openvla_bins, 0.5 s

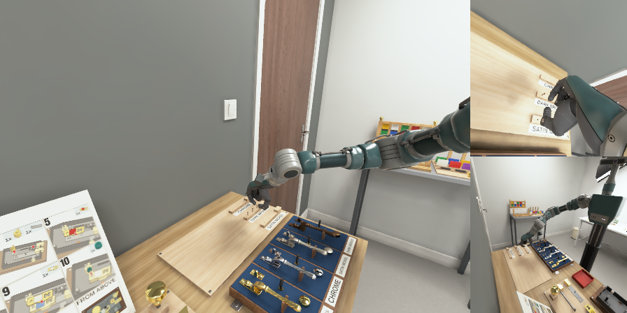R 81 182 770, 1 94 34, -63 -26 73, 6, tips 17 32 106, 18 62 108, 6 44 74, -10 40 66, -21 39 59. Base. Camera 484, 1 -95 -30

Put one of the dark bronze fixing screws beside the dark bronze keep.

106 144 171 128 89 111 17 128 128 128 128 128 128 128 128 128 128 128 128 128 128 128 128 128 128
